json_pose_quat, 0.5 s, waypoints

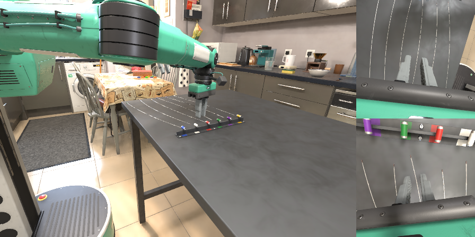R 678 -267 880, -1 0 -100, -92 -39 1, 19. L 612 -25 1018, 15 -49 -86, -96 -29 0, 20. Camera 340 -855 1124, 35 86 -37, 93 -37 2
{"right": {"position": [0.678, -0.267, 0.880], "rotation": [0.004, 0.833, -0.553, -0.005], "gripper": 0.019}, "left": {"position": [0.612, -0.025, 1.018], "rotation": [0.159, 0.773, -0.576, 0.215], "gripper": 0.020}}

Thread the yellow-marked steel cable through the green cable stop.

{"right": {"position": [0.679, -0.268, 0.859], "rotation": [0.004, 0.831, -0.556, -0.001]}, "left": {"position": [0.612, -0.023, 1.017], "rotation": [0.159, 0.773, -0.576, 0.213]}}
